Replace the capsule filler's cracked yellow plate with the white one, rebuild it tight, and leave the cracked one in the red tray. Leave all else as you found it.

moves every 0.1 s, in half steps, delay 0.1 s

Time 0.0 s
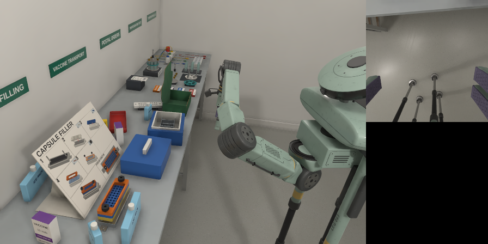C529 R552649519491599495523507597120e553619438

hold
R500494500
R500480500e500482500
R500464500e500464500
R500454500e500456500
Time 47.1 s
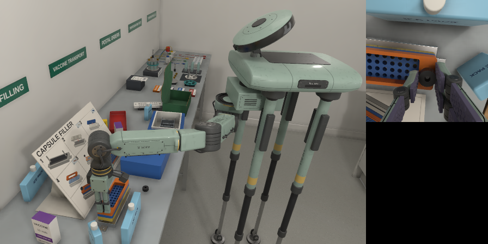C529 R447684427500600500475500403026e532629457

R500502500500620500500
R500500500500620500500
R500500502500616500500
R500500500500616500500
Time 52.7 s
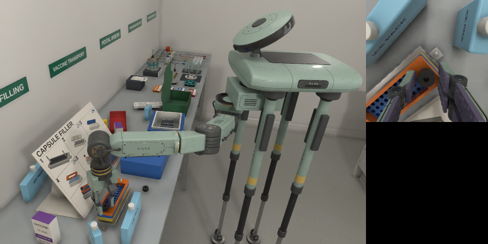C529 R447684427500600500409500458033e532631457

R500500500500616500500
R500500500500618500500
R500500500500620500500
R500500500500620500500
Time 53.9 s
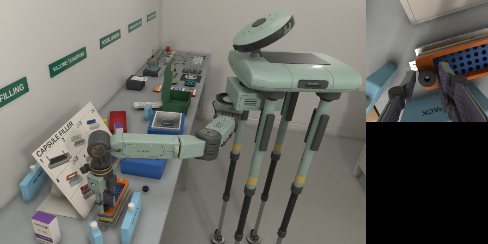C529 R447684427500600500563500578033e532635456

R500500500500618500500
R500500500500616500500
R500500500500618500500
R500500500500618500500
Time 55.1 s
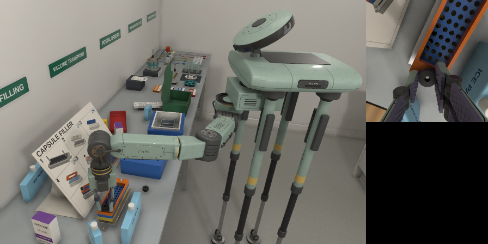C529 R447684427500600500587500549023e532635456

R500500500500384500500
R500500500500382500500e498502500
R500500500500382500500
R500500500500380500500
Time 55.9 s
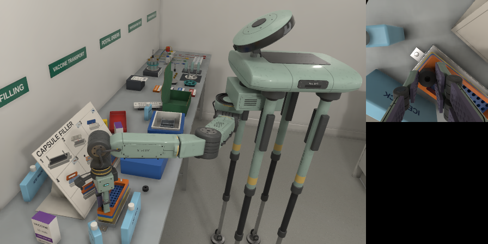C529 R447684427500600500434500575023e532634456

R498500500500382500500
R498500500500380502500
R498500500500382502500
R498500500500382500500
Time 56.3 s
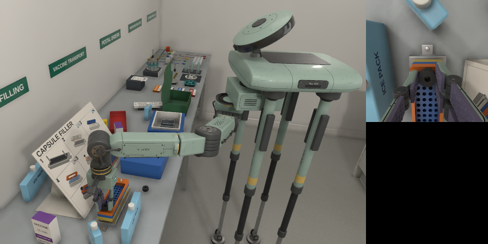C529 R447683427500600500400500494023e532632457

R498500500500384500500
R498500500498382500500
R498500498498384500500
R498500498500382502500
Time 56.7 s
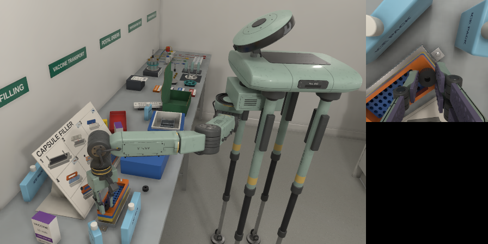C529 R447683428501600500441500419023e532630457

R500500498500390502500
R500500498498432500500
R500500498498474500500
hold
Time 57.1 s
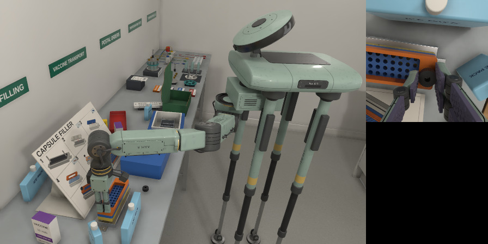C529 R447683428500600500502500400023e532628458

hold
R500500498500550500510
R500500498500600500509
R500500500498618500500
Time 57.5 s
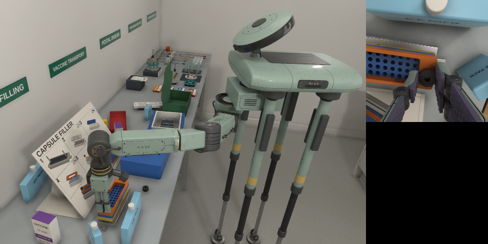C529 R447683427500600500477500403028e532629457

R500500502500618500500
R500500500500620500500
R500500500500618500500
R500500500500618500500
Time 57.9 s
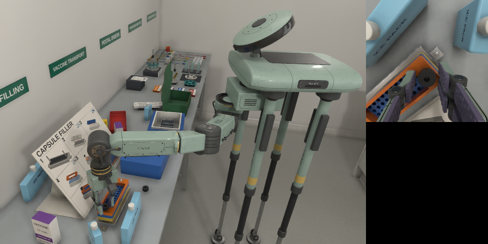C529 R447683427500600500410500457033e532631457

R500500500500618500500
R500502500500618500500
R500500500500620500500
R500500500500620500500
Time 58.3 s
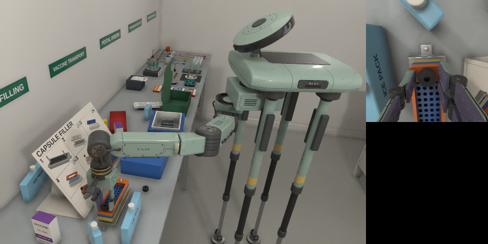C529 R447683427500600500410500544033e532633456

R500500500500618500500
R500500500500618500500
R500500500500618500500
R500500500500618500500
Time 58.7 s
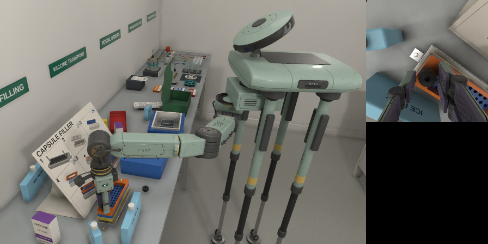C529 R447683427500600500478500598033e532634456

R500500500500618500500
R500500500500616500500
R500500500500618500500
R498500500500618500500
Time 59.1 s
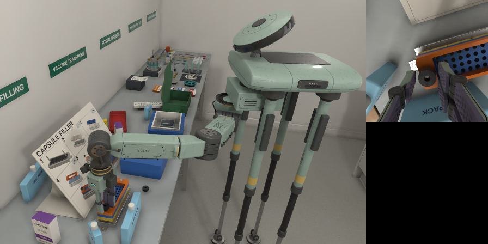C529 R447683427500600500563500578033e532635456

R498500500500618500500
R500500500500620500500
R502500500500616500500
R500500500500618500500
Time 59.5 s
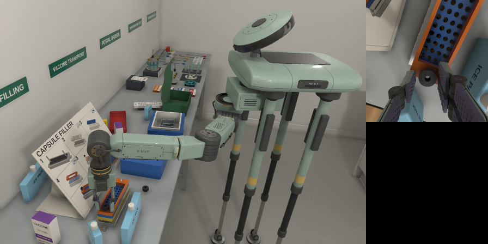C529 R447683427500600500600500499033e532636456

R500500500500602500482
R500500500500520500500
R500500500500430500500
R500500500500390500500
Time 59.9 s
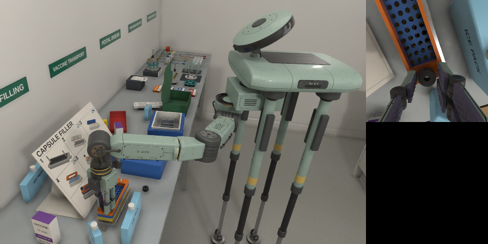C529 R447683427500600500593500462024e532637456

R500500500500382500500
R500500500500382500500
R500500500500384500500
R500500500500382500500
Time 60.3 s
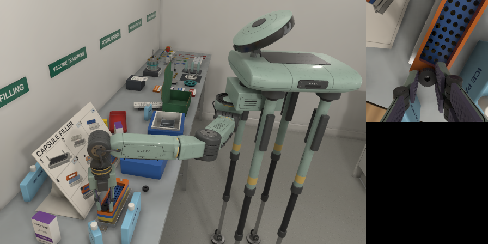C529 R447683427500600500588500548023e532635456

R500500500500382500500e500502500
R500500500500382500500
R500500500500382500500
R500500500500380500500
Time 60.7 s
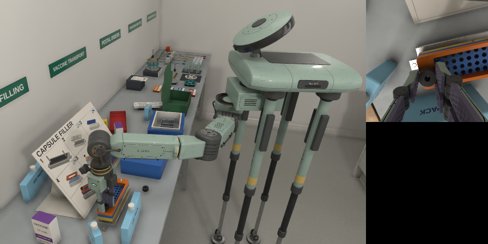C529 R447683427500600500518500598023e532635456

R498500500500380500500
R498500500500382500500
R498500500500384500500
R498500500500382502500
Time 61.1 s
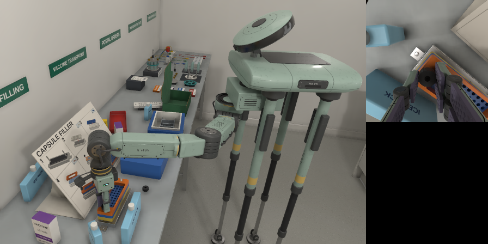C529 R447683427500600500434500575023e532634456

R498500500500382502500
R498500500500380500500
R498500500500380500500
R498500500498380500500
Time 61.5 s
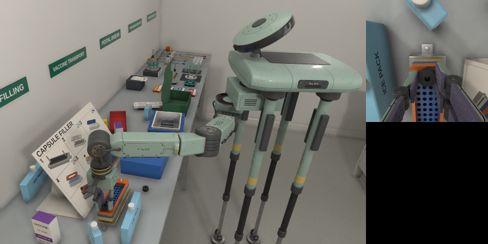C529 R447683428500600500400500495023e532632457

R498500498498382500500
R498500498500382502500
R500500498500382502500
R500500498500382500500
